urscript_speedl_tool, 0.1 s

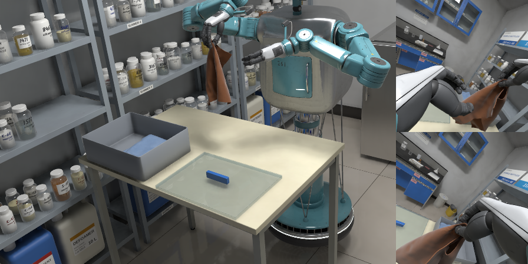R -4 504 1784, -23 95 -21, -81 -30 -50, 0, tips 15 43 122, 20 55 125, 4 53 124. L 131 556 1733, -82 31 48, 50 0 86, 35, tips 15 -22 124, 21 -72 126, 4 -72 126. Base. Camera 953, -5 44 90, 99 12 0

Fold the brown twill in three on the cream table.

speedl(in_tool([-0.021, 0.029, 0.014, -0.02, -0.13, 0.39]), a=5) # right
rq_move(255) # right
set_thumb([0.000, 0.000, 0.000]) # right
set_index([0.000, 0.000, 0.000]) # right
set_middle([0.000, 0.000, 0.000]) # right
speedl(in_tool([0.014, 0.022, 0.040, 0.17, 0.27, -0.07]), a=5) # left
rq_move(162) # left
set_thumb([0.000, 0.000, 0.000]) # left
set_index([0.000, 0.000, 0.000]) # left
set_middle([0.000, 0.000, 0.000]) # left
set_base([0.000, 0.000, 0.00])
